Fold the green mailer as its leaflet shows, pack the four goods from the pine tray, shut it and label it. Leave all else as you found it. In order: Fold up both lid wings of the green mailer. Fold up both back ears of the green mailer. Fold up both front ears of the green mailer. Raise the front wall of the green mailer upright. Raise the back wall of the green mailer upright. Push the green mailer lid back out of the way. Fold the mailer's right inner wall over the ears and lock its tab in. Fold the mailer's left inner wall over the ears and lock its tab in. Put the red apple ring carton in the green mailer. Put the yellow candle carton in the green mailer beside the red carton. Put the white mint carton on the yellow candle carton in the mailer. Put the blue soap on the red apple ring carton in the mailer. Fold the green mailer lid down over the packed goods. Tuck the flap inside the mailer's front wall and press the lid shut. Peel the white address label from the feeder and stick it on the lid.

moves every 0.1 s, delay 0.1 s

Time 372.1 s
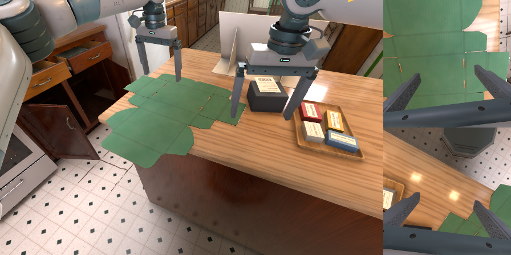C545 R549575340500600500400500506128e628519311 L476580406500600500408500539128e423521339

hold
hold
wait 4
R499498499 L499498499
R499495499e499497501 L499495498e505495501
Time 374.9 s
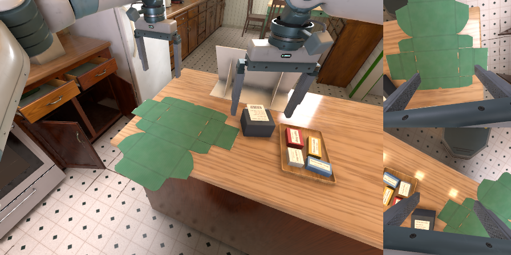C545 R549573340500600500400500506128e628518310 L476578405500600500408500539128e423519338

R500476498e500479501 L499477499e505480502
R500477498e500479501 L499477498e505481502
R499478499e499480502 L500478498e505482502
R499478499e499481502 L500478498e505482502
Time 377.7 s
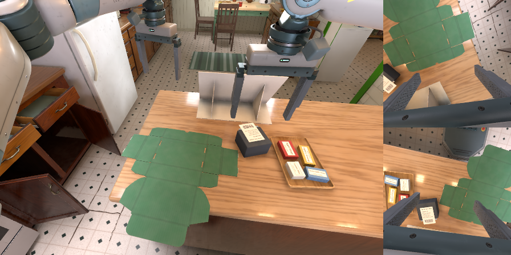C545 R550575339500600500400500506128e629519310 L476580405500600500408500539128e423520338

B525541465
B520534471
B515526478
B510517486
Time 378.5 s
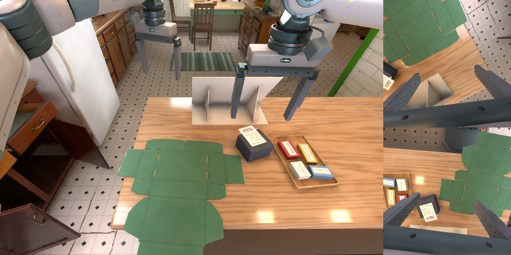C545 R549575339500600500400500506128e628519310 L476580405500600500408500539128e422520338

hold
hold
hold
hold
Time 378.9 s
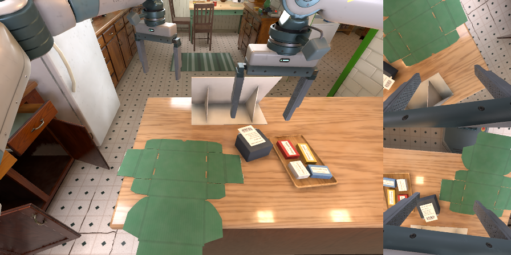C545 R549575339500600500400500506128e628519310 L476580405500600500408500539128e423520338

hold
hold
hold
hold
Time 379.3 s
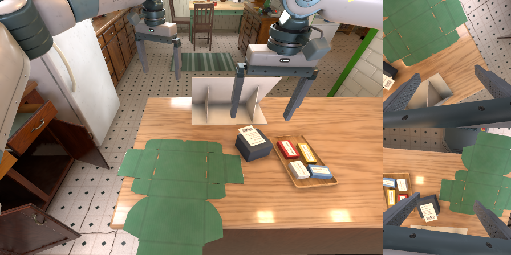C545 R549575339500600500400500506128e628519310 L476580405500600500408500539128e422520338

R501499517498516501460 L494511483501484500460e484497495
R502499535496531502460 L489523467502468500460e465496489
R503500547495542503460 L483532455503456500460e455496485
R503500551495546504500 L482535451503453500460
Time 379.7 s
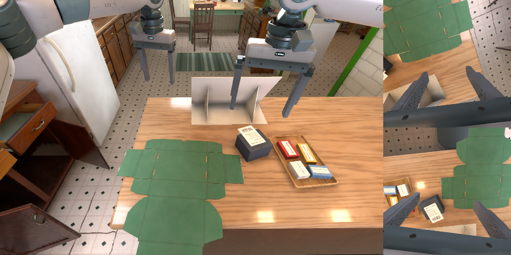C545 R550575350497600495407499537126e626519312 L473587396499600503400499508080e412518334

R504500553496547504460 L482535449502451500460
R505499554497548504460 L484536449502451500460
R506499554498548505460e486502510 L484536449502450501460e476501489
R505499555499549506460e486501510 L484536448502450502500e481500491
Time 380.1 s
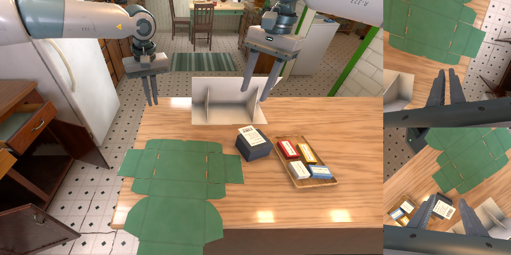C545 R552575370488599494445499583047e622520316 L467600378496600505415499448000e399518329

R505499556499550506460e486502510 L483536447501449502500e485501492
R505499556500551507483e485503511 L483537447501448502500e488504495
R505500557501551507500e484503511 L482537448500448502500e490506497
R505499558502551507500 L482538447500447503500
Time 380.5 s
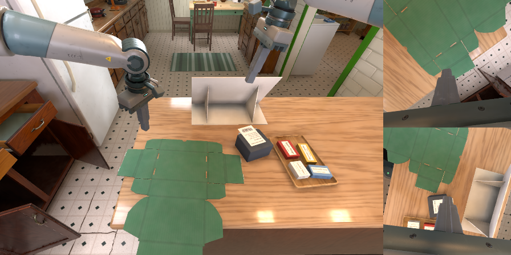C545 R554575391479598503505498600000e617521319 L461615359490599503464499407000e394518326

R505499559503552507500 L482538446500446503500
R505499559504553506500 L483539445500445503500
R505499560505553506500 L482539445499445503500
R504499560506553505500 L482539445499446503500e476538496
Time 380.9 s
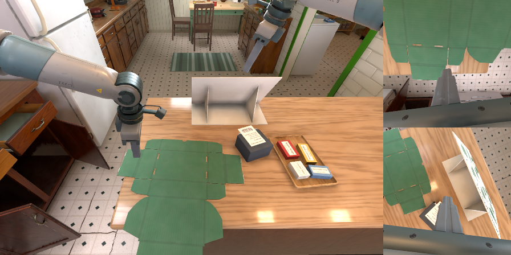C545 R555576413479596520566499575000e609521323 L454629340487599495532499405000e389524325

R505499560507554504500 L482539446498446503500e472546493
R504498560508554503500 L481539446498445503500
R504497556508550503500 L482539446498445502500e466550481
R502498537506534502500 L482539445497446502500e462550474
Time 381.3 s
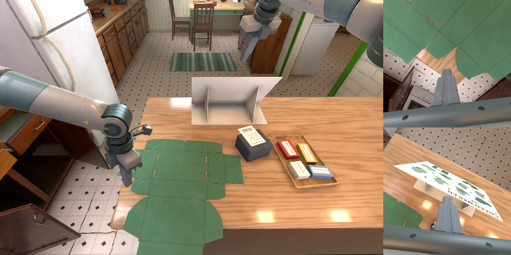C545 R557576435493593537598500518000e592521330 L448644320491598484585499447000e378540321

R501498516504517501500 L483537448497449502500e464545471
L489524464498465501500e477527478
R503498498 L497510481499483501500
hold
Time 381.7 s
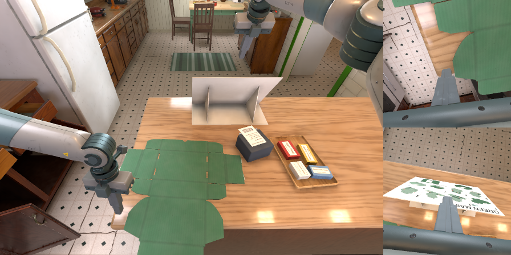C545 R558575439499591541600500503000e588522331 L443654306499598479600500493000e369552313

hold
hold
hold
hold
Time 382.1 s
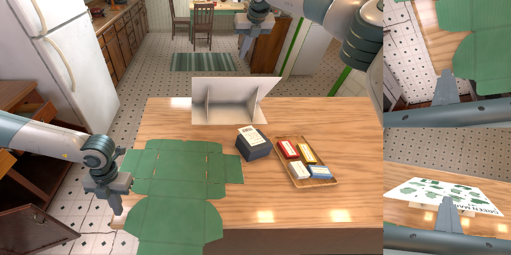C545 R558576439498591541600500504000e587522331 L443654306498598479600500493000e368552312

R501497496
R501497495
hold
hold
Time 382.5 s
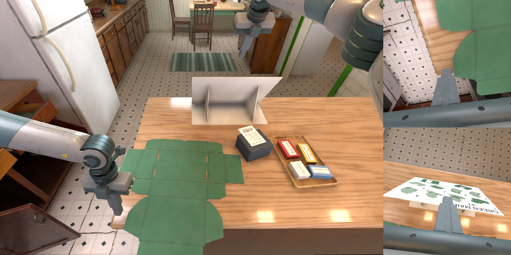C545 R557575439498591541600500504000e588521331 L443654306498598479600500493000e368552312

hold
R498510479497501500500
R495521459495501500500
R493529443493501500500e537492486
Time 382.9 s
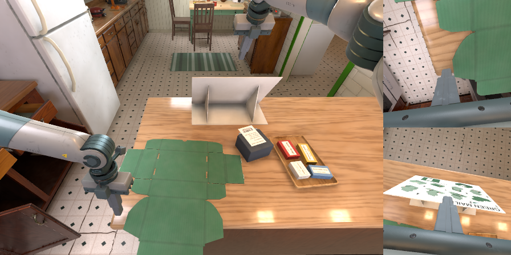C545 R557579433499592538600500503000e594520329 L443654306499598479600500493000e368552312

R493532437492501500500
R491534435492501500500
R490535435491501500500
R490535435491501500500
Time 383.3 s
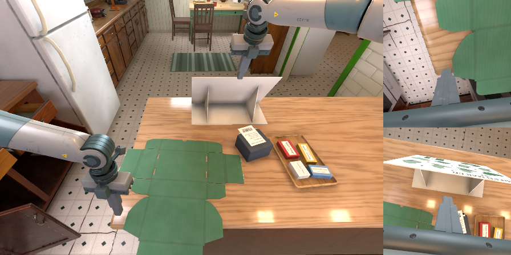C545 R553591411500595530600500501000e606517324 L443654306498598479600500493000e368552313

R490535435490501500500
R490535435491501501500e515504494
R490536434491502501500
R491535434491502501500
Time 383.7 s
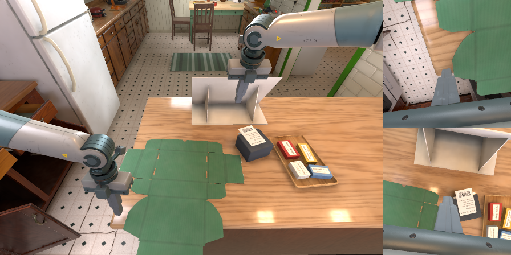C545 R549604387500598520600500500000e613518320 L443654306498598479600500493000e368552312

R490535435490501500500
R490535435490501500500
R490536436490501500500e502511503
R490535436491502501500
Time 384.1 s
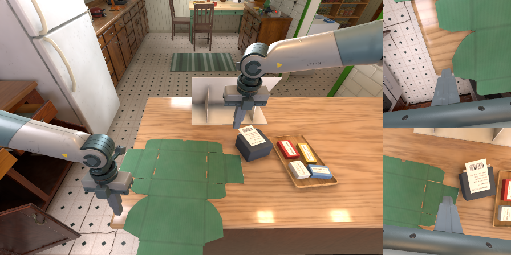C545 R545617364500600509600500498000e616521320 L443654306498598479600500493000e368552313

R490534436491502501500
R490534435491501501500
R491535435491501500500
R491535436491501500500e494520509
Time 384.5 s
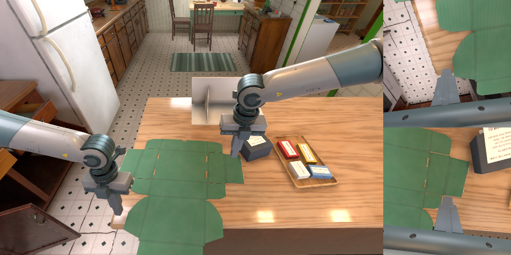C545 R542631341500600498600500496000e616527322 L443654306498598479600500493000e368552313

R490535436491501500500e490522511
R490534436492501501500e491525510
R490535436492502501500e490530511
R490535436491502501500e489535511
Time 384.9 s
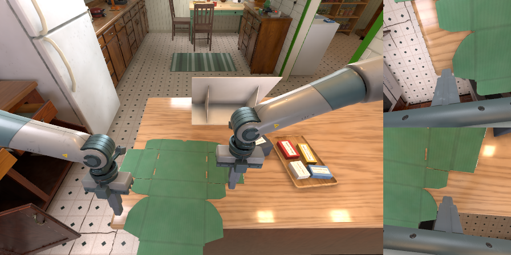C545 R538644318499599488600500494000e613536326 L443654306498598479600500493000e368552313

R491534437491501501500e486537511
R493525452493501501500
R496512474
R499503491499500500500
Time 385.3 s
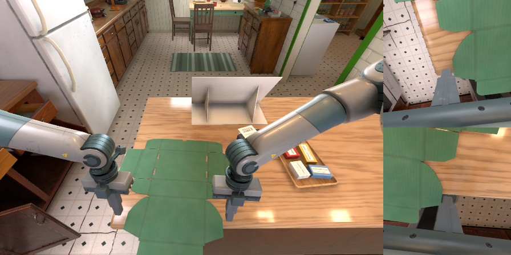C545 R535654300499598479600500493000e608546329 L443654306498598479600500493000e368552313

R501500498
hold
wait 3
R502500501 L501499499
hold
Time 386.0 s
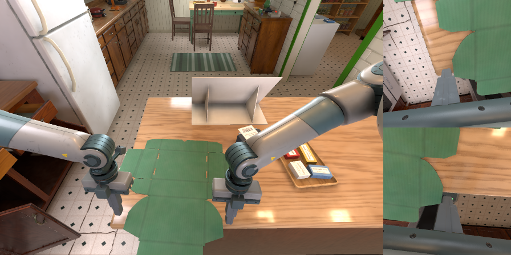C545 R535654300499598479600500493000e608546329 L443654306498598479600500493000e368552313

hold
hold
R500512499 L502511500501500500500
R500524500 L503522501
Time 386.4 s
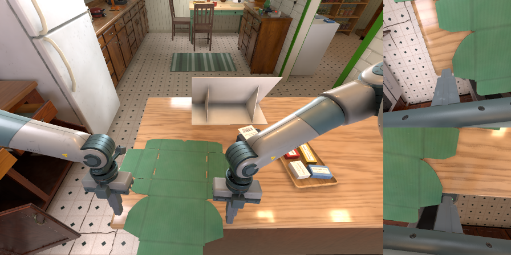C545 R535654300499598479600500493000e609547329 L443654307498598479600500493000e368553313

R500529500 L503527501e504522504
R499524500 L503523501e502523501
R496514499 L505514499501499500500e504520501
R493505498501500501500 L508505497
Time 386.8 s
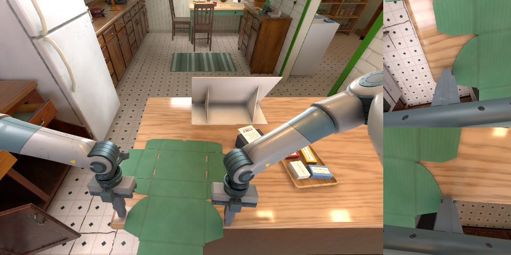C545 R535664300499598479600500493000e607555330 L444664307498598479600500493000e370560314

R493502499
R494501499 L505501498
R496497499500500501500 L505497498
R495492499 L505492498
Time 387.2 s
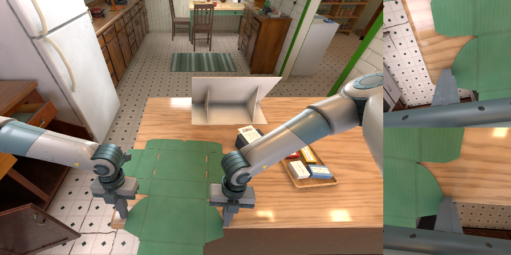C545 R534664301499598480600499493000e605555331 L445664307497598480600502494000e370561315

R495486499e499488501 L506485498
R493481499 L507481498
R492480499 L509479498
R492482499 L509482498
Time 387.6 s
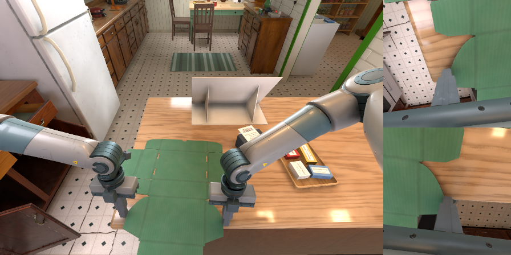C545 R533660300500598480600499493000e605551331 L446659307497598480600502494000e371559315

R501494499 L501494499
R510507499 L492507500
R511518499 L490518500
R505521499 L496521499
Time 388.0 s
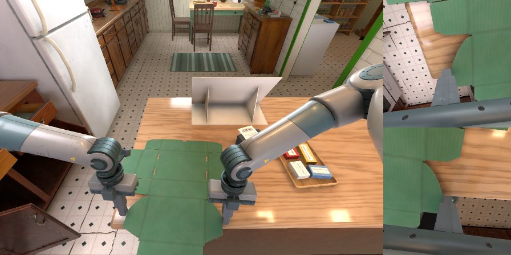C545 R534659301499598480600500493000e608552329 L445659307498598480600501494000e369559313

R498514499e495511502 L503514498e505506505
R493504499e491502504 L507503498
R493493500 L508492499
R492485500 L508487499
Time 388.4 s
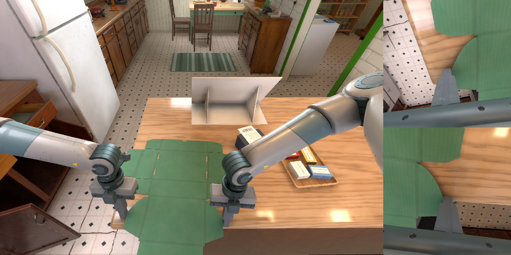C545 R534663300499598480600500493000e605554330 L445663307498598480600501494000e370560314

R487477500 L507488498
R479473500 L505493499500500499500
R469477501500501505500
R460486502501501509500e488498505
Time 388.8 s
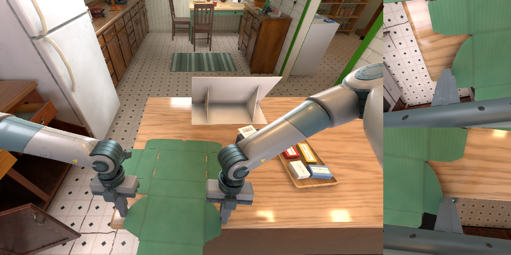C545 R529655301499598480600499493000e601548332 L446659307497598480600501493000e370559315

R454501502501502514500e491515503
R455512502501502515500e494526502
R464524501501501513500e496534501 L502499499
R474529501501501509500 L503496499
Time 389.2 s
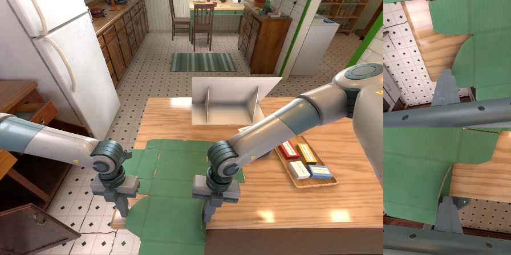C545 R514656302484597480599514492000e598555333 L447660307498598480600500493000e371559315

R486522500 L510487498
R494511499501500503500 L518479497
R498505499501500502500 L530479496500500496500
L539487496500499492500e514499513
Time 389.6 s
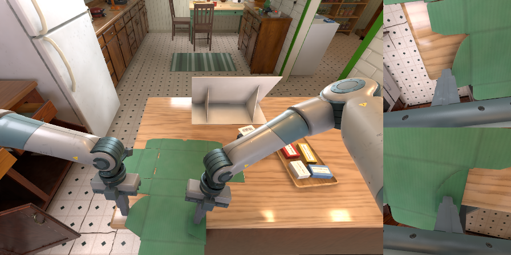C545 R509662303479596481598520491000e597561333 L450655307498598480600501493000e374557318

L546501495499499487500e512510510
L546513496499499486500e511520508
L538524497499499487500e509525505
L527530498499499490500
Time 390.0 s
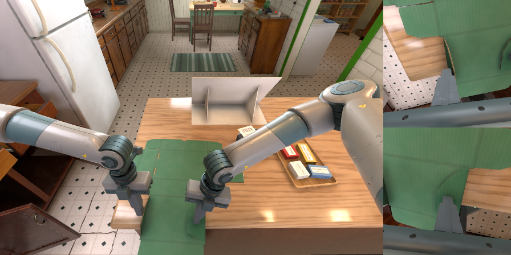C545 R508662303478596482597521491000e597561333 L465656306512597479599486495000e378563322

L515524498
L506512499
hold
hold
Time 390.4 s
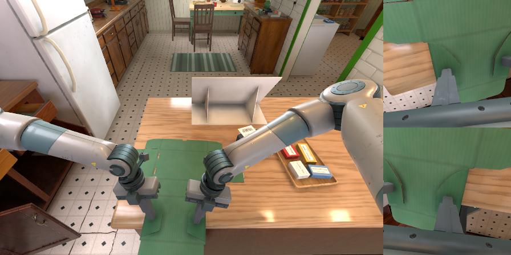C545 R509662303478596482597520491000e598561333 L470662306518596479598480495000e379567322

R502484499499499496500 L499483499500500504500
R506464501499499492500 L496464501501501508500
R511456511499499490500e490453504 L493456512501501510500e511464513
R515464523499499491500 L491464525501501509500e513465511
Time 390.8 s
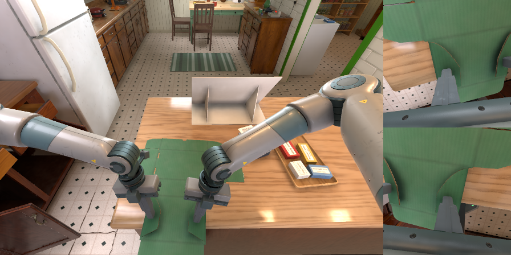C545 R510655303484597481599514492000e595551334 L469655306513597479599486495000e382560324

R515480538500499494500 L493479540501501507500e508474508
R515492548501500496500 L494491550502501504500e504486504
R526503545505500497500 L483502549505500503500e493493496
R540509536510500496500 L467508541510500503500e480496486
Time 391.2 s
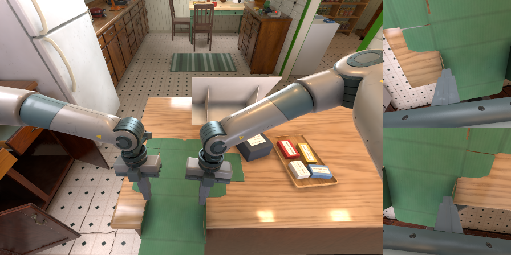C545 R515648318492598481599507492000e597544333 L466648322505598481600494494000e383552326

R550512524513500495500 L454512531513500503500e471499478
R553515517514500494500 L451514524514500503500
R550524513511500495500 L453523520511500503500
R544530512507500497500 L459530517508500502500
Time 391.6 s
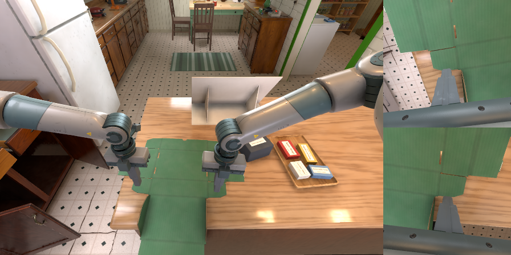C545 R532653327498600496600502493000e609543329 L450653333502600496600498493000e372553316

R529524508 L473525511504500502500
R515512504
R504503500 L498502501
hold
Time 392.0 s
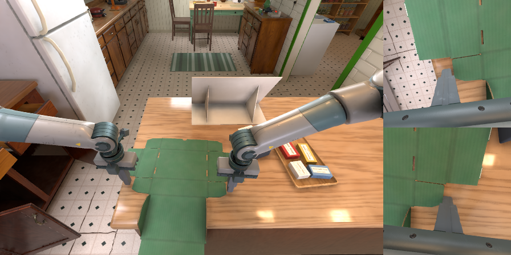C545 R542661330499600500600501493000e614547326 L441661337500600500600500493000e368557313

hold
R500499498
hold
hold
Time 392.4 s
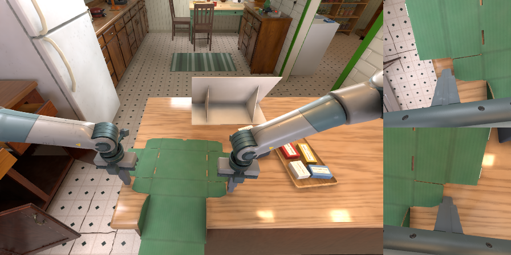C545 R542661330500600500600500493000e614548326 L441661337500600500600500493000e368557313

R500499499
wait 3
R502508502 L502508500500499500500
R502515505501499500500 L504515501e507507507
R499514505e499519501 L507514500e509506509
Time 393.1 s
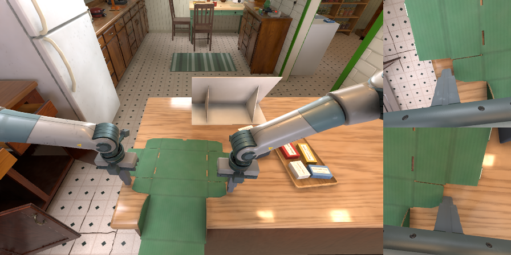C545 R542663331500600500600500493000e613549327 L442663338500600500600500494000e369558314

R494505503500499500500e498516501 L509506500
Re499514500 L509501499
hold
R497497500 L505497499
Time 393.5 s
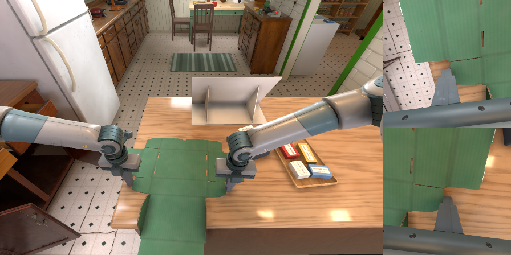C545 R541664332501600500600499494000e613553327 L443664338498600500600502494000e372558316

R497492500 L506492499
R495484500 L507484498
R493478499 L508478498
R490476498e497484501 L510475497
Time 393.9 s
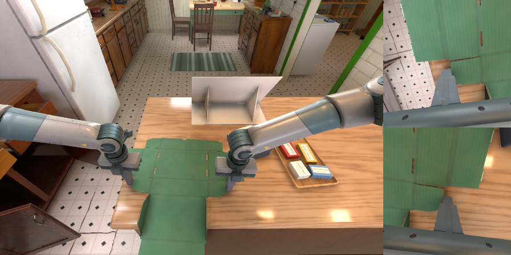C545 R541660332501600500600499494000e614551326 L444660338498600500600502494000e371556315

R491479498 L509479498
R501493499 L500493499e496495497
R511509499 L490509500e492501493
R513522499 L489522500
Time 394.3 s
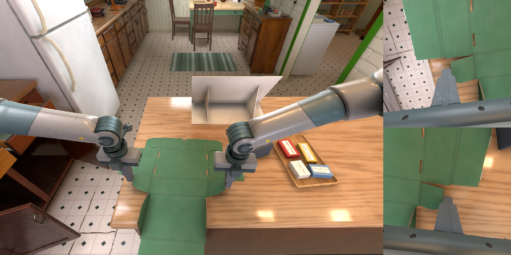C545 R541657332500600500600500494000e614548326 L444657338499600500600501494000e370554315

R506526498 L495525499
R498516499 L503516498
R494504499 L507504499
R493491499 L509491498
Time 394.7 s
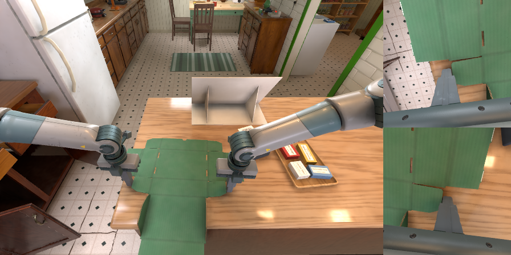C545 R541664332500600500600500494000e614553326 L443664338500600500600500494000e371559315

R492482499 L508484498
R487475499 L507486498
R482472500
R475475500501500502500e484484507
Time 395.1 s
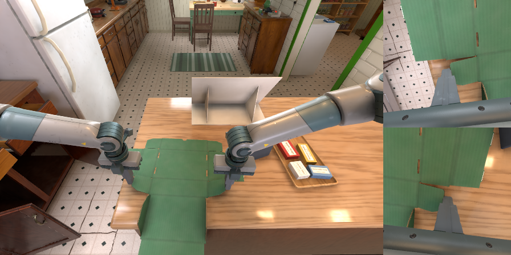C545 R538656332501600500600499494000e612549328 L444660338499600501600501494000e371557316

R468480501501500504500
R460491501501500508500
R456501502501500511500 L502498499
R458511501501500512500e490523506
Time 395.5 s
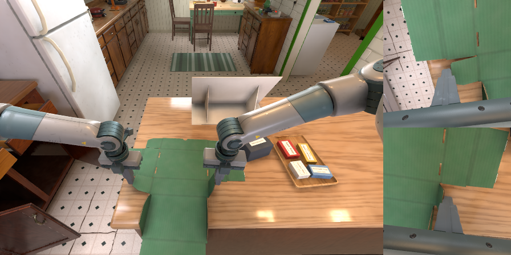C545 R525652333493600501600507494000e606548330 L445660338500600500600500494000e371557316

R461518501501500512500e490527504 Le501500501
R470527500501500510500e491531503
R478530500500500507500e491531502 L502498499
R489522500500500504500 L507488499
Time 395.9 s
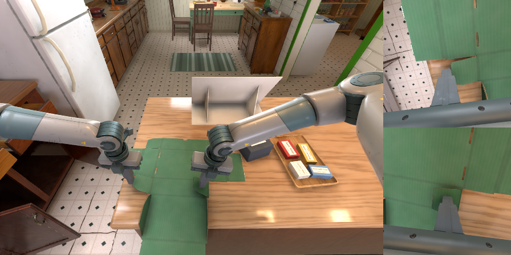C545 R512661333481598501598519494000e602558331 L445659338500600500600500494000e371557316

L515479498e509488509
L524476497500500498500e513487512
L531481497500500497500
L539491497499500493500
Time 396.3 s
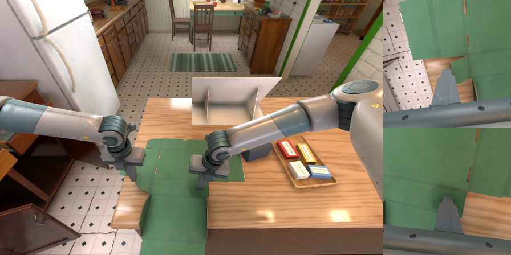C545 R511663334480598502598520495000e602560332 L452652338501600501600499494000e374553320

R499504499 L544502497499500489500
L543512497499500487500
L540519497500500488500e511521508
L531527497500500490500e512524507
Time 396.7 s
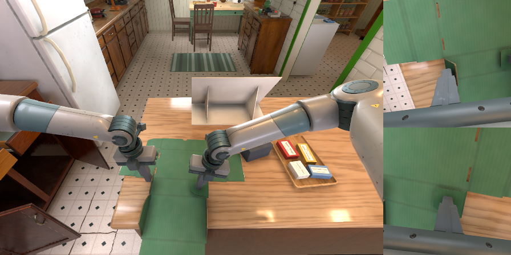C545 R511663334480598501598521495000e602560332 L467655337515599499599485494000e379558323

L522530498500500493500e510524505
L512522498
L505510499
hold
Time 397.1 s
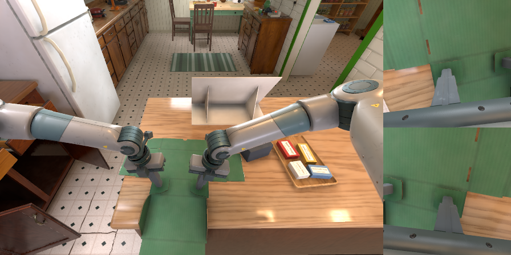C545 R511663334480598501598520495000e602560332 L473663337521598499598479494000e382564324

hold
R505482499500500496500 L495481500500500504500
R511462500500500492500e495464503 L490461502500500508500e501488501
R515453508500500490500e493455503 L487453510501500510500e508463508
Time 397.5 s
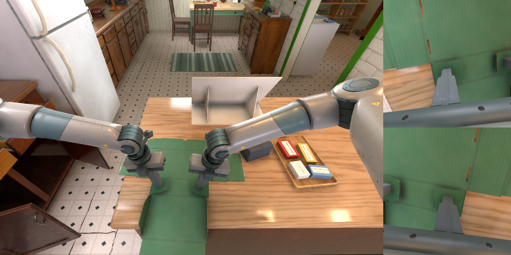C545 R513657334484599501599516494000e601555332 L471657336516599499599484494000e382561324

R514464518500500491500e492465502 L489464519501500510500
R511486535500500493500e492486502 L495485536501500507500
R510504549501500496500e493502503 L499504550502500504500
R518512555504500497500e502507500 L490511557504500502500
